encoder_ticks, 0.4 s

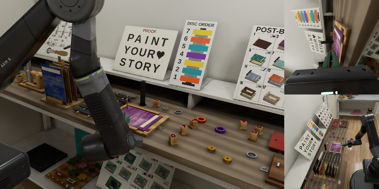R joints 66 61 97 98 80 110, 438 -299 51, 97 21 -11, -10 -6 -99, 6. Torso joints 458. Base. Camera -243 -716 462, 82 43 -37, 47 -88 2
2803,2737,3156,3168,2957,3294,6,458,0,0,2048

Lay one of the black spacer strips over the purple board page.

2768,2595,3131,2972,2977,3277,26,458,0,0,2048
